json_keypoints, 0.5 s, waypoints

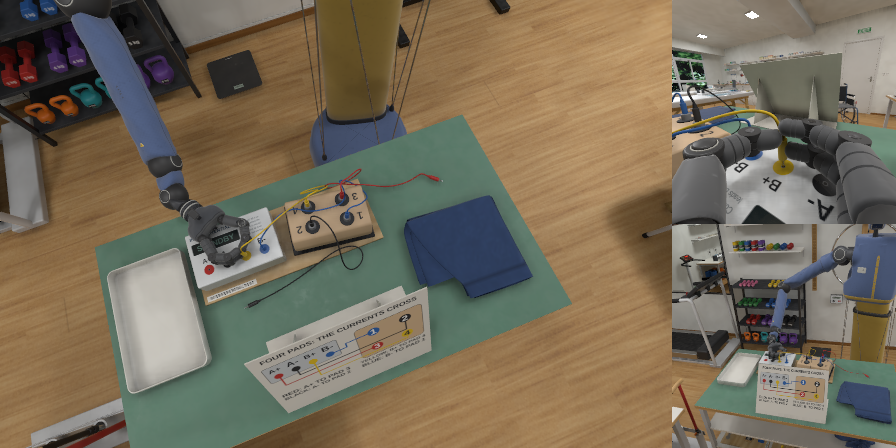R 798 -428 127, 70 72 -1, 72 -69 -9, 0, tips 0 -14 159, 15 3 160, -15 12 161. Base. Camera 1032 -166 1047, -30 0 -95, 9 100 -3
{"arm": {"points": [714.4, -514.6, 128.0, 790.7, -421.4, 127.7, 805.0, -435.3, 126.0], "thumb": [0.0, -14.0, 159.1], "index": [15.2, 3.0, 159.9], "middle": [-15.2, 12.1, 160.9]}, "base": [0.0, 0.0, 0.000]}

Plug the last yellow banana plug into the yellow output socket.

{"arm": {"points": [714.5, -513.7, 116.9, 790.9, -420.6, 116.5, 805.1, -434.5, 114.7], "thumb": [0.0, 2.0, 149.1], "index": [15.2, -9.0, 152.4], "middle": [-15.2, -1.9, 153.3]}}
